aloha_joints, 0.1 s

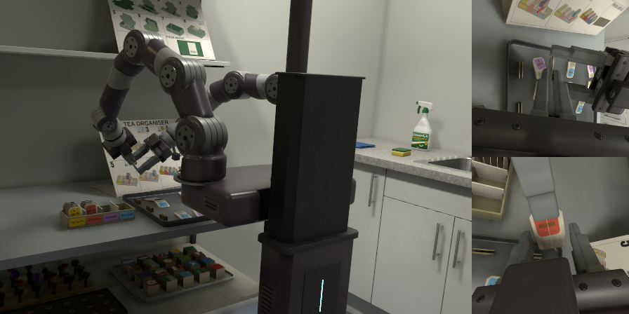R joints -19 41 36 55 73 45 -148, 564 139 143, 16 77 -62, 88 18 43, 50. L joints 16 26 26 94 80 44 99, 546 171 169, 47 -57 -67, -13 -80 59, 1. Torso joints 695. Base. Camera -887 774 475, 79 -58 -18, -58 -81 5
[0.279, 0.461, 0.459, 1.649, 1.402, 0.760, 1.726, 0.01, -0.324, 0.724, 0.623, 0.954, 1.280, 0.784, -2.585, 0.53, 0.695, 0.000, 0.000, 0.000]

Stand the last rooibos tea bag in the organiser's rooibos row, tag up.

[0.296, 0.437, 0.453, 1.669, 1.366, 0.764, 1.722, 0.00, -0.313, 0.694, 0.624, 0.984, 1.261, 0.786, -2.553, 0.53, 0.695, 0.000, 0.000, 0.000]
